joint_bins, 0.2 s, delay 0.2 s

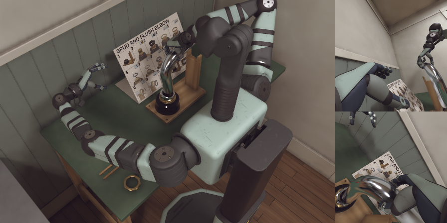R joints 148 46 56 130 68 4 -16, 457 -216 1098, 4 -9 -100, 100 5 4, 44, tips 12 13 104, 21 70 105, 5 70 105, -8 36 47. L joints 73 21 91 35 -33 -77 -43, 600 54 1066, -32 -86 -39, -42 50 -76, 76, tips 13 5 104, 18 -84 106, 3 -83 105, -10 -83 102. Torso joints 754. Base. Camera -239 533 2013, 43 -44 -79, -72 -70 0

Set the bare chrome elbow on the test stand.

126 126 127 130 127 131 131 94 128 128 128 128 128 128 128 128 128 128 128 128 128 128 128 128 128 128 128 241 128 128 128 128 128 128 128 128 128 128 128 128 128 128 128 128
